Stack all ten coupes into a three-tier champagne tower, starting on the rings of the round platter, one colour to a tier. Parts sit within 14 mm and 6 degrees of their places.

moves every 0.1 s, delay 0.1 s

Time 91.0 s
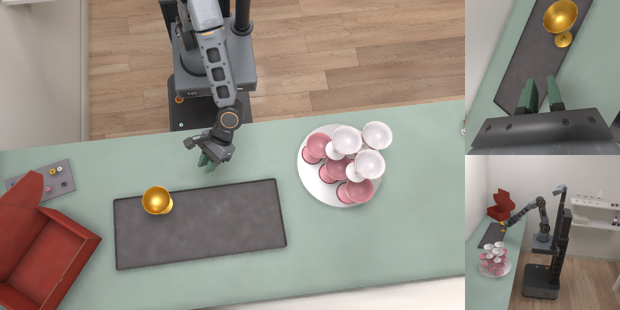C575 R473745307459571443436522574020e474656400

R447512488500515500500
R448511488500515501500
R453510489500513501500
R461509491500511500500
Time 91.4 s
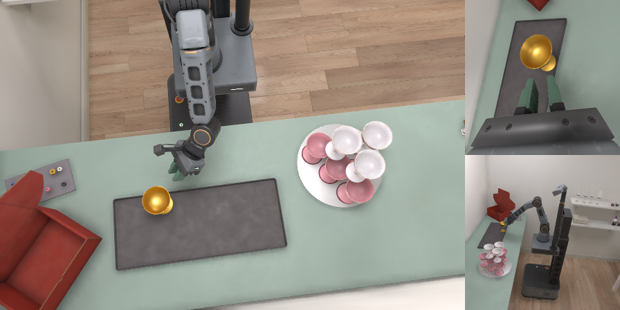C575 R450750302447571454455522586020e471659391

R473506493499508500500
R484504496499504500500
R492502498500502500500
hold
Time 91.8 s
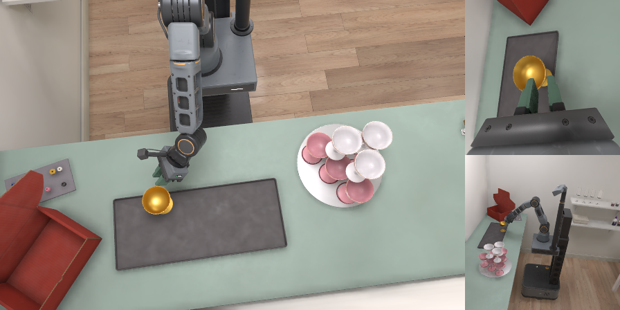C575 R440752300443571459463523590020e468661385

hold
hold
R497504497500499501500
R492510494500498501500
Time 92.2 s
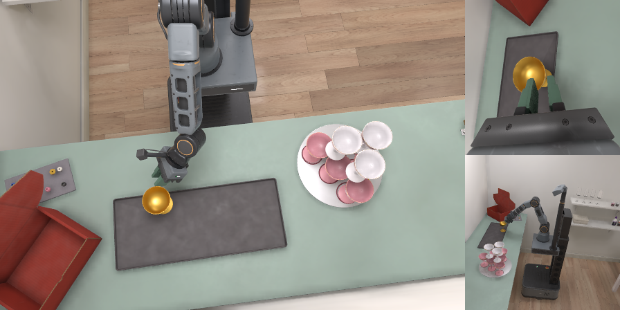C575 R439753300443571459464523590020e468661384

R487517491500498500500
R484520489
R486519489500500500500
R489515491500501500480
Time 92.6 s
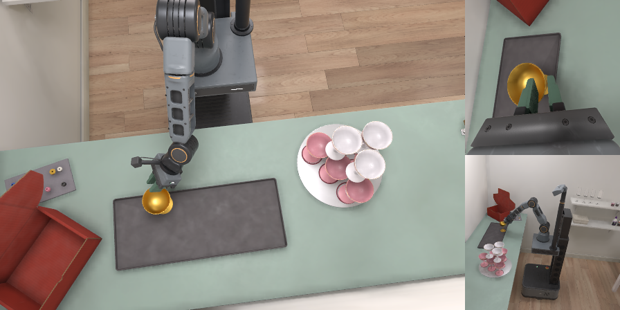C575 R433760296443571458462522590020e465665378

R492509495500502500500
R495505497
R498502499
hold
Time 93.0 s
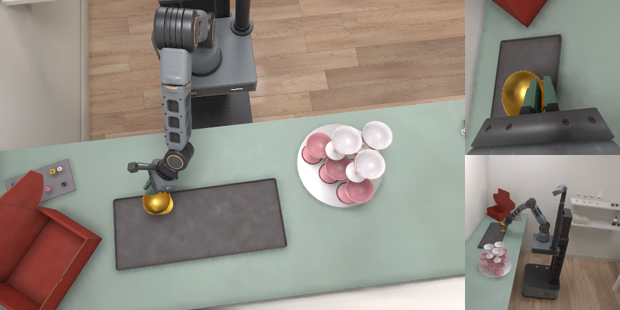C575 R430764294443571459463522590008e464668374

R500501500
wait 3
R500497500
R501491500
R504481500500499500500
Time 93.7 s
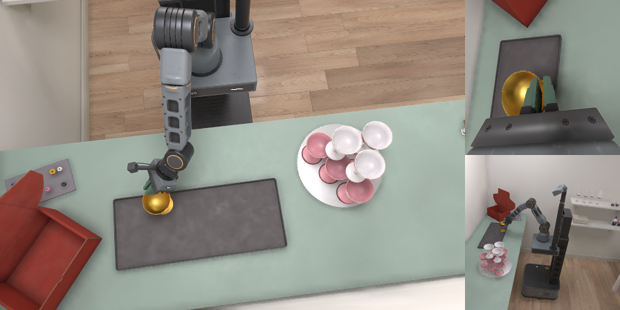C575 R430763294443571459463522590008e464668374

R510473501500497500500
R520469503500495500500
R530467505500493500500
R539469506499492500500
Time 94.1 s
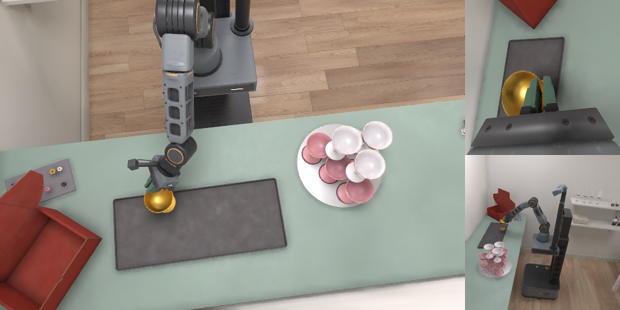C575 R435753294445571457459522589008e466663381

R543472507499490500500
R545476507500489500500
R547478507500489500500
R548479507500488500500
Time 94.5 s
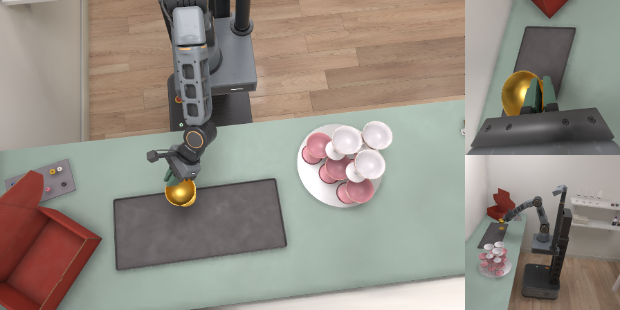C575 R453740297451571449447522582008e470658393

R548480507500488499500
R548481508500488499500
R549481507500487500500
R550481507500487500500
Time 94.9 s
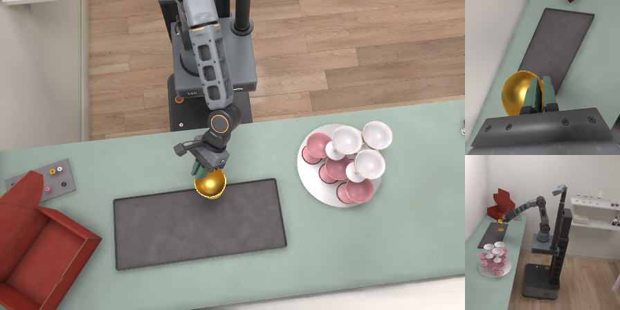C575 R475731300462571441433522571008e473655401

R549481507500488500500
R549481508500487499500
R549481508500487499500
R549481508499488500500
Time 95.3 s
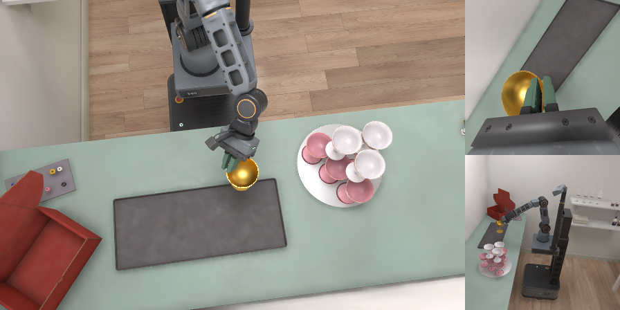C575 R497723304474571435420522556008e475654406

R550482507499488500500
R549481507500488499500
R549481508500488499500
R549481508500488500500
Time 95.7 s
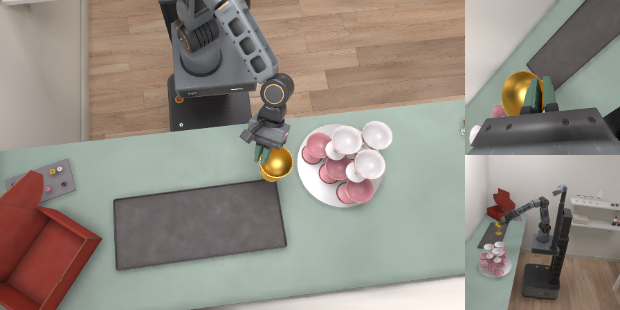C575 R519715307486571431411522541008e477655407

R549481508500489500500
R548481508500489499500
R548481509500489499500
R548481509500490500500
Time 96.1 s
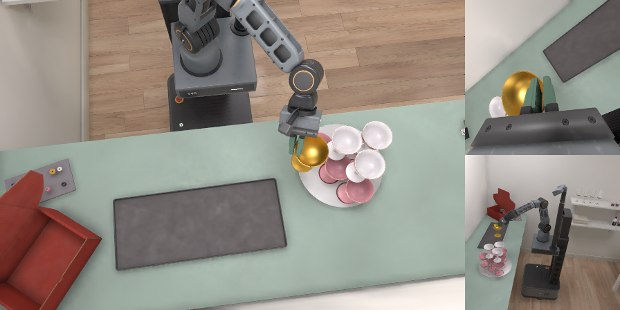C575 R540706311499571430406522525008e482656405

R549482508499490500500
R549483508499490499500
R549485509500491499500
R547489509500492499500
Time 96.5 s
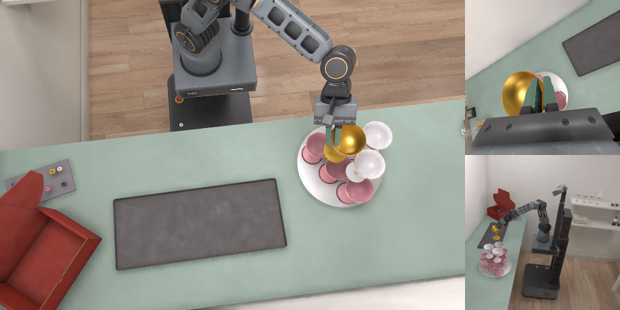C575 R562699315509571430403522510008e491659402

R544495508500492500500
R535503506500494500500
R524510504500496499500
R513511502499497499500
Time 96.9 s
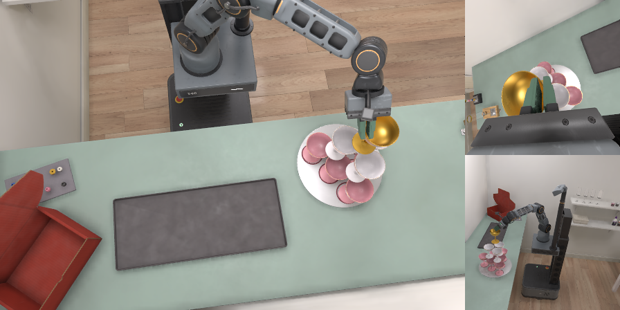C575 R581697318517572432402522499008e502664398

R504509501
R501505501
hold
hold
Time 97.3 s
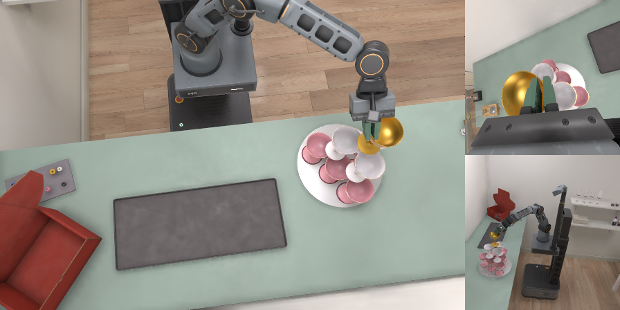C575 R585701319519571432403522496008e503665397

hold
R499504500
R499509501501500500500
R499512501
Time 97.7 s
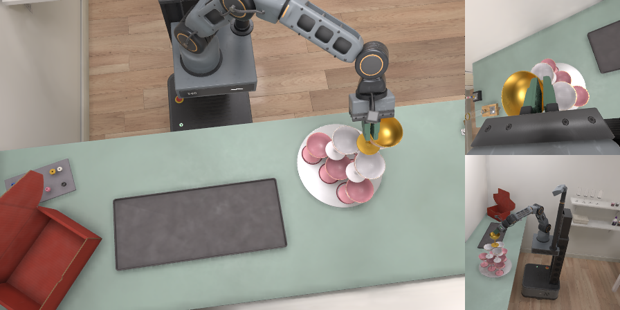C575 R585702319519571432403522496008e503665397

R499512500
R500509500
R500506500500500499512
hold
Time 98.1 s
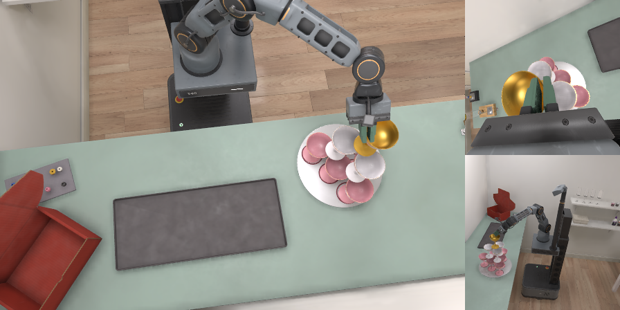C575 R585707319519572433403522497008e503665397

hold
hold
hold
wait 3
R499495502500500501500
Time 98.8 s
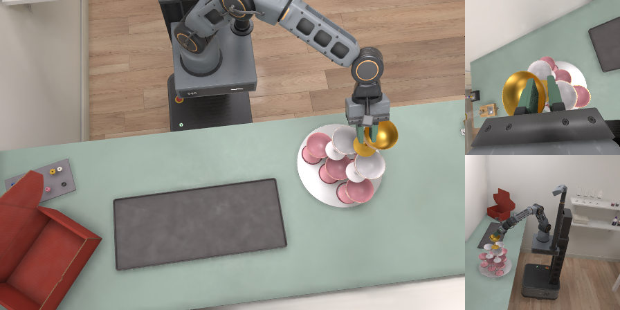C575 R585707319519571433403523496020e503665397

R498489505
R496480510
R493474517500499500500
R491472527500500500500
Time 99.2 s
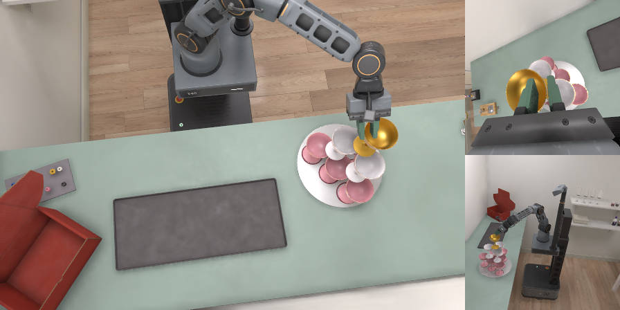C575 R584702321519572433403522496020e502664399

R490475534
R492480533
R494486528500501500500
R496492519
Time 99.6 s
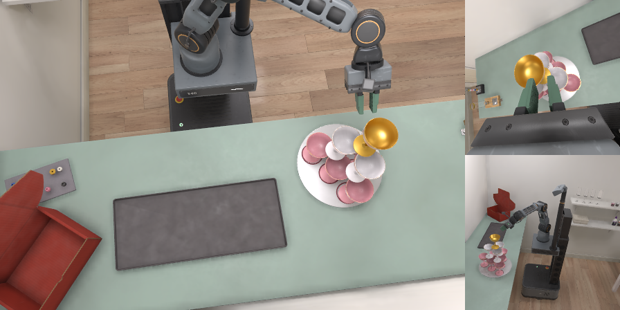C575 R580691335519571433403522496020e495659406

R498496512
hold
R500500501
hold
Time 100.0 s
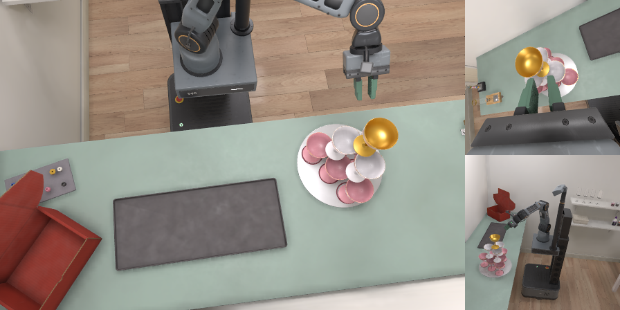C575 R579689341519571432403522497020e492658409

R500500500
hold
hold
hold
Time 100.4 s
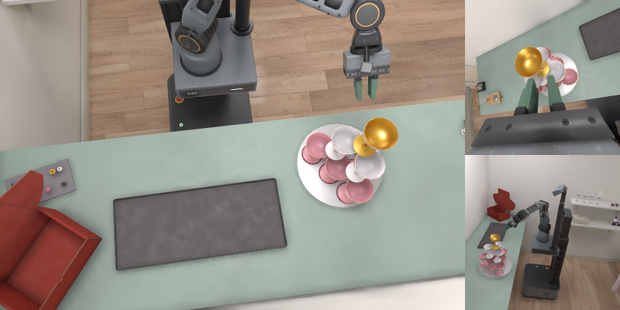C575 R579689341518571432403522497020e492658409

hold
hold
hold
hold
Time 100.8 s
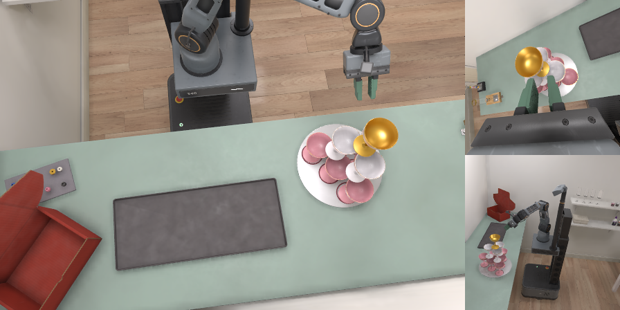C575 R579689341518571432403522497020e492658409

done
